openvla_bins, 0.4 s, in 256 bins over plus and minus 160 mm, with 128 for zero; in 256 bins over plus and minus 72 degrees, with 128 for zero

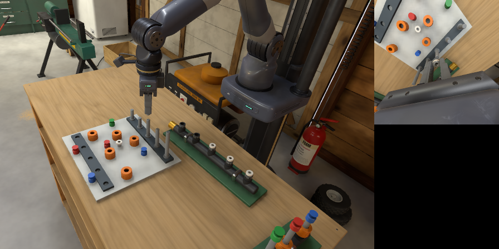R -120 -52 786, -10 79 60, -12 -61 78, 19. Base. Camera 577, 10 -79 -60

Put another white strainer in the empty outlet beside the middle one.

196 142 126 130 116 119 35 128 128 128
